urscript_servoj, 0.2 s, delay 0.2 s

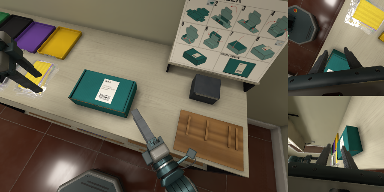R joints 19 48 -3 135 71 -50 -90, 580 -207 161, 69 71 -16, -11 -11 -99, 41. L joints 110 36 -86 98 108 -103 12, 587 182 202, 0 0 -100, 80 61 0, 60. Torso joints 538. Base. Camera 446 -273 629, 42 12 -90, 29 -96 0
servoj([0.3357, 0.8353, -0.0463, 2.3490, 1.2448, -0.8708, -1.5753]) # right
rq_move(174) # right
servoj([1.9115, 0.6247, -1.4986, 1.7051, 1.8847, -1.7967, 0.2055]) # left
rq_move(136) # left
set_torso([0.538])
set_base([0.000, 0.000, 0.0000])

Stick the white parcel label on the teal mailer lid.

halt
